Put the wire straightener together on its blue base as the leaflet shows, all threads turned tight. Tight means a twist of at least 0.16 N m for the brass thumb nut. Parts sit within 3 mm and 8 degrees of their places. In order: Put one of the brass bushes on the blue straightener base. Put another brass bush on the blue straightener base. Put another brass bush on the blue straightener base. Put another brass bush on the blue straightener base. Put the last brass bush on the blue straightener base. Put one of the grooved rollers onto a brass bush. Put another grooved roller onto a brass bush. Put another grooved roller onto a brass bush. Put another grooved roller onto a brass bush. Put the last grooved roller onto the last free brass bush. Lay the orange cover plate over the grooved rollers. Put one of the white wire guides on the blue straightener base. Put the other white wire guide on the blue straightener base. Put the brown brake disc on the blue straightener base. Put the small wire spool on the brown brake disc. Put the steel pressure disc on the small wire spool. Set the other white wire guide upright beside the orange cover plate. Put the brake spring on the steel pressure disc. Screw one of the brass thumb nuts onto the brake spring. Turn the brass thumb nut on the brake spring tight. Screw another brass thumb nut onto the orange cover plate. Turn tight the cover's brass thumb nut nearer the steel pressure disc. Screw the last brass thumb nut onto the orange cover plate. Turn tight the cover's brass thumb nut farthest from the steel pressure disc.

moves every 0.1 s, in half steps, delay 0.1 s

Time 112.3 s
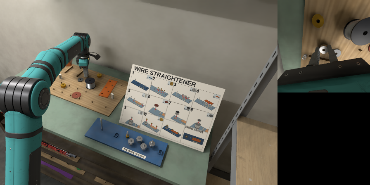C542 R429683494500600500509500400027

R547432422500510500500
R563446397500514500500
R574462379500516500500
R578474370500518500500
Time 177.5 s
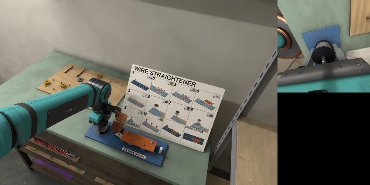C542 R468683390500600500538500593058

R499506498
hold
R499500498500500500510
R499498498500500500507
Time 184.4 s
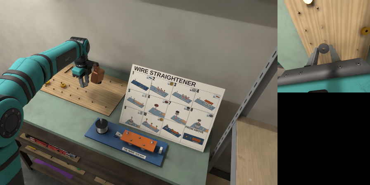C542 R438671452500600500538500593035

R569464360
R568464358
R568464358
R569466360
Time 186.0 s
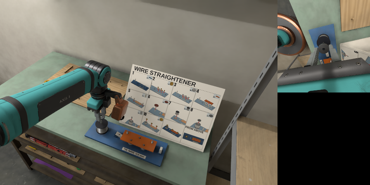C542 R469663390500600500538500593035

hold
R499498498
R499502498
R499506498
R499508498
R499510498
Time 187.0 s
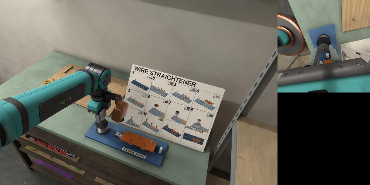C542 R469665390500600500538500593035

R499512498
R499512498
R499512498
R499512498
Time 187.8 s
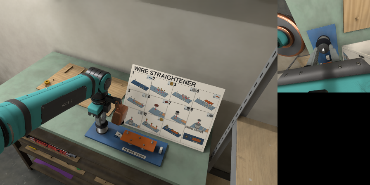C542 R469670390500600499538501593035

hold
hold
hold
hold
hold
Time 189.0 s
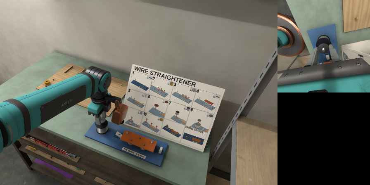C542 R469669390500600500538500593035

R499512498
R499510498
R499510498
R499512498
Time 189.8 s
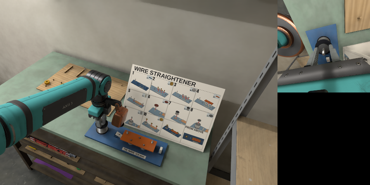C542 R469673390500600500538500593035

R499500498500500500510
R499498498500500500508
hold
hold
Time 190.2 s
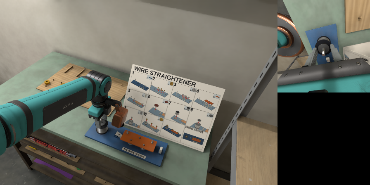C542 R469673390500600499538500593043

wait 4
R497498499
hold
hold
hold
R502484495
R514472492502500499491
R540470482503500501500
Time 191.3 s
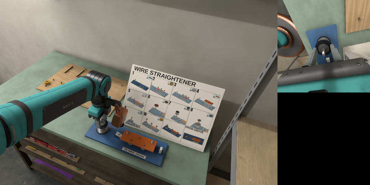C542 R469673390500600499538501593043

R568478470502500504496
R591490463503500507500
R598502460504502511500
R585518466505502513500
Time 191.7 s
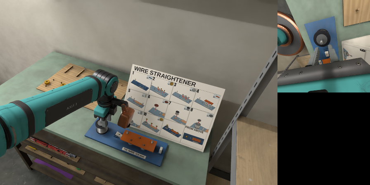C542 R477670387498600501537500593030

R561534474506502515500
R535542484505500513500
R516538492506500510500
R507524495505500507500
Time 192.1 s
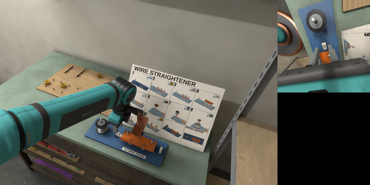C542 R488674383490599503538500592030

hold
R499502498501500502500
hold
hold
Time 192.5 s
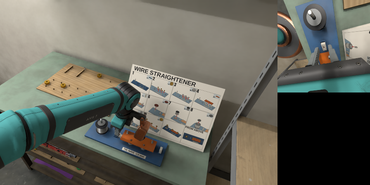C542 R489677382487599505538500592030

R497510499
R497524499
R497532499
R499532498
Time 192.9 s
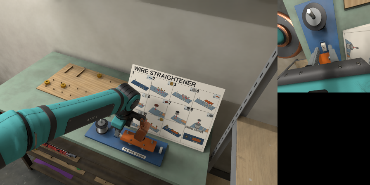C542 R489679383487599505538500592030

R499524498
R499518496
hold
hold
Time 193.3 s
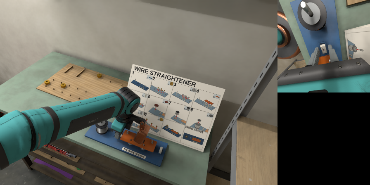C542 R489683382487599505538500592030

hold
R497498499500500500478
hold
hold
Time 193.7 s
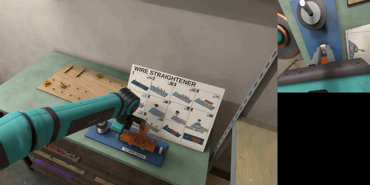C542 R489684382487599505538500592015

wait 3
R490486502
R484470504
R484440504500498500500
R489416504500492500500
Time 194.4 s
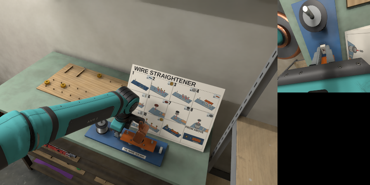C542 R488682383487599505538500592015

R489400506500480500500
R487398511500466500500
R476414523500454500500
R465434532500448500500
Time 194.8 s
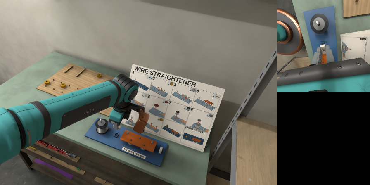C542 R486668384487599504528500596015

R454460544500446502500
R450478549500446502500
R449492551500448502500
R450500550500448500500
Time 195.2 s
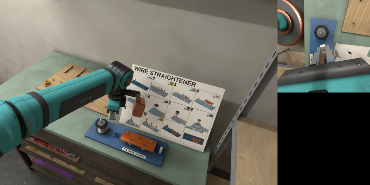C542 R480661391486599499500500600015

R450504548502446500500
R451504547503446496500
R453508547504446491500
R453510546508448481500
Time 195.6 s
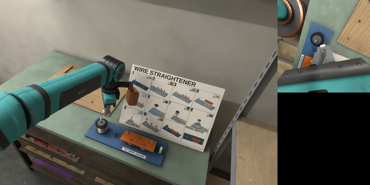C542 R473662399488599496471500596015

R453514546514448475500
R453516545518448469500
R454520546525446466500
R453524547528446465500
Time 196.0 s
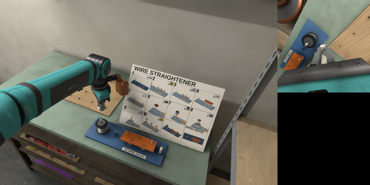C542 R466665406501600500446500584015

R454528546532446466500
R455532546534446468500
R455542546539446470500
R456552544540448472500
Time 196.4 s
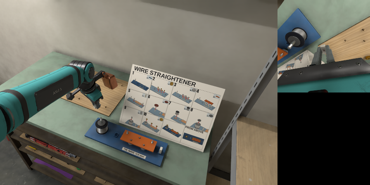C542 R459670413516597518424500565015

R462564536540450476500
R469572529537456479500
R481566517535470483500
R488552508531482486500
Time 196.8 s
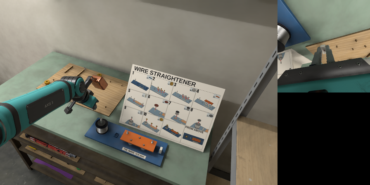C542 R453679419521589542410501544015

R496534500522492490500
R497518499514498496500
R499506498
hold
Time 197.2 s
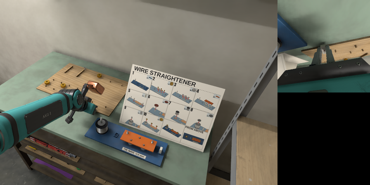C542 R453685420523582553408500539015

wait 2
R501500497
R502504499
R500506500
R500508500
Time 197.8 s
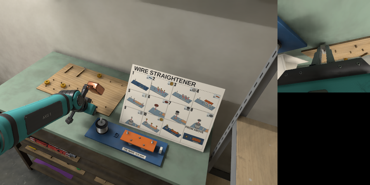C542 R453686420523582553408500539015

R499506498
R499506498
hold
hold
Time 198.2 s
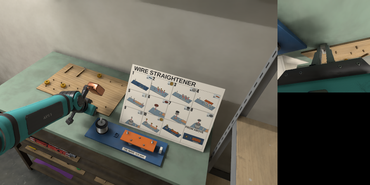C542 R453687420523582553408500540015

R499500498500500500515
R501498497
hold
hold
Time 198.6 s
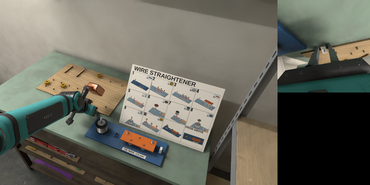C542 R453687420523582553408500539030

hold
hold
R499496498492500503500
R499492498481500507500
R500490500471500511500
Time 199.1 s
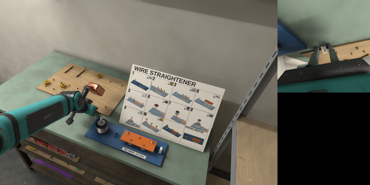C542 R453687420522583552408500539030

R500488500465500515500
R499490498461500517500
R499490498456500519500
R500490500454500520500
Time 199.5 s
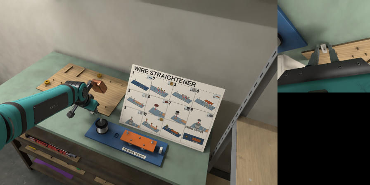C542 R453686420516592536408500540030

R501488502452500520500
R501490502450500522500
R500492504450500521500
R500494504451500522500
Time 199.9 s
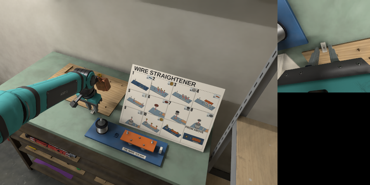C542 R453685420505599512408500540030

R501494506450500521500
R502496505452500521500
R502500506456500518500
R501502504460500518500
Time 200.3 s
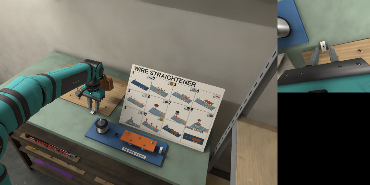C542 R453684422494599486408500539030

R501504502465500515500
R500506500474500511500
hold
R499504498
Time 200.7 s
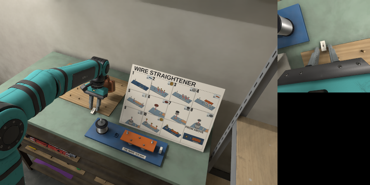C542 R453686422487594469408500539030

R499500498496500501500
hold
hold
hold
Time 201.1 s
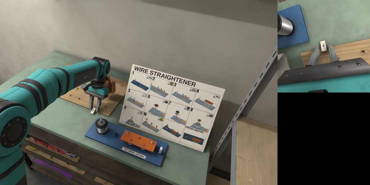C542 R454686422486593467408500539030

R497498499500500500478
hold
hold
hold
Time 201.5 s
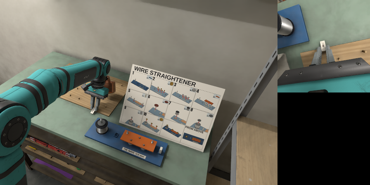C542 R453686422486593467408500539015

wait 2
R499492498
R499488498502500499500
R499482498510500497500
R499482498518500492500
R499480498527500487500
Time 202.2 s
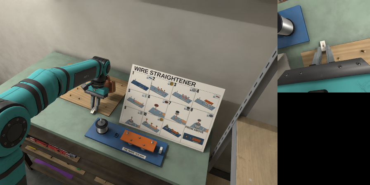C542 R454685422486594468408500539015

R497480497533500485500
R497480497539500483500
R497480499543500483500
R499480498544500482500
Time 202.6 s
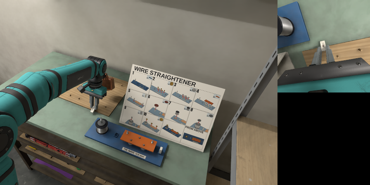C542 R453683422493598482408500539015

R499480498546500480500
R499482498547500479500
R499482498550500479500
R501482502550500480500
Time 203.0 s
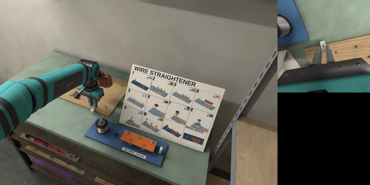C542 R454680422503600505408500539015

R500482504550500479500
R502484508550500479500
R503488510550500479500
R506492511548500480500
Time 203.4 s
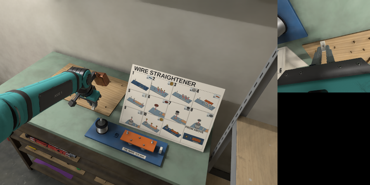C542 R454678423513594531408500540015

R506496510546500480500
R504500511543500482500
R504504510541500482500
R503508508537500484500
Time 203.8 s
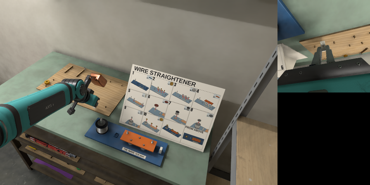C542 R455677425523582552408500540015

R501510504532498486500
R498512501523498491500
R497512499
R497510499
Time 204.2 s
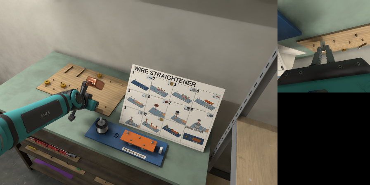C542 R455679426529570566408500540015

R499508498
R499504498502500499500
R499502498
hold
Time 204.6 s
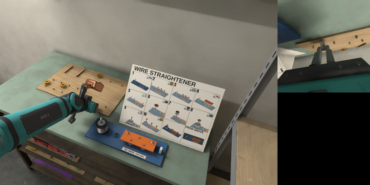C542 R455681426529568568408500539015

hold
R500500497
hold
hold
hold
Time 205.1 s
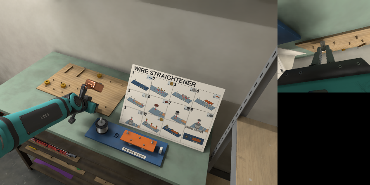C542 R455681426529567568408500539015

R499498498500500500517
hold
hold
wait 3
R502498499498500501500
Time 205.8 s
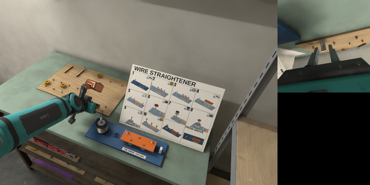C542 R455681426529567568408500539032

R502496499491500504500
R502496499481500508500
R499496498472500512500
R499498498464500515500
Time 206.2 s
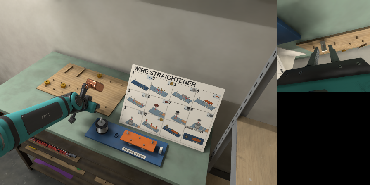C542 R455681426528570565408500539032

R496500498459500518500
R496500498456500520500
R496498498454500520500
R497498499452498521500
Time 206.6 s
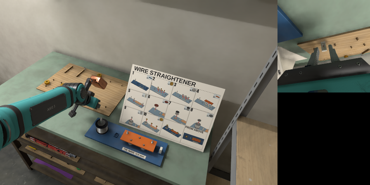C542 R455681426522584550408500540032

R497498499451498520500
R499500498452500521500
R499500498454500521500
R499500498456500519500
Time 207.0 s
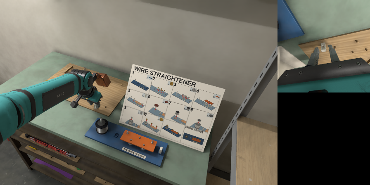C542 R455681426512595527408500539032

R499500498459500516500
R499500498465500515500
hold
R499498498487500506500
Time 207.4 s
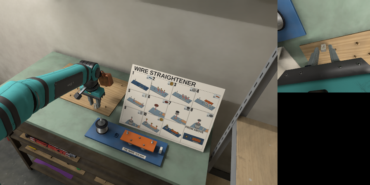C542 R455682426503600506408500539032

hold
hold
hold
hold
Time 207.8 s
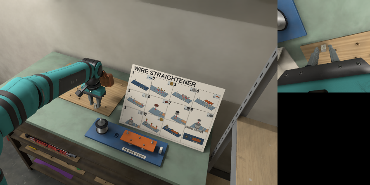C542 R455682426500600500408500539032

R499502498
R499504498500502500500
R499504498
R499502498
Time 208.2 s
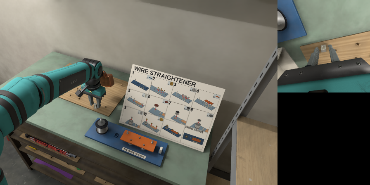C542 R455683426500600500408500539032

hold
R499500498500500500476
hold
hold
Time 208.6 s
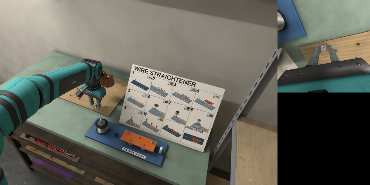C542 R455683426500600500408500540020

hold
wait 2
R500470496500504500500
R503438492500512500500
R516404476500534500500
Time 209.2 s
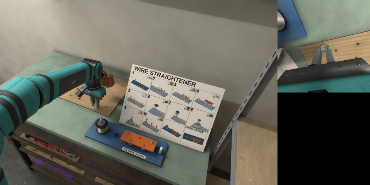C542 R455682426500600500409500541015

R530386455500556500500
R551392427500578500500
R566408404500594500500
R578438388500604500500
